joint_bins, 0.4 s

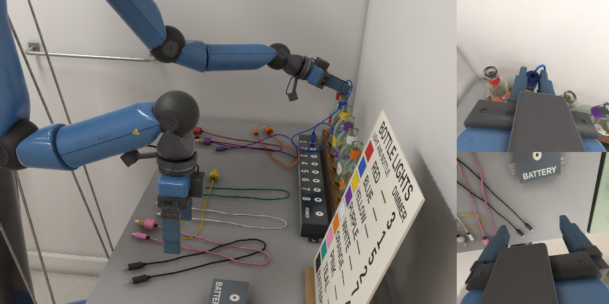R joints 6 0 114 0 -113 -6, 419 -252 158, 0 0 -100, 0 -100 0, 94. L joints 23 30 58 28 -25 -31, 767 462 221, 90 17 -40, 18 -98 0, 23. Torso joints 767. Base. Camera 582 -996 675, -9 90 -43, 99 12 3

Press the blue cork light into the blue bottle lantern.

128 128 128 128 128 128 255 128 130 119 134 132 122 0 128 128 128 128
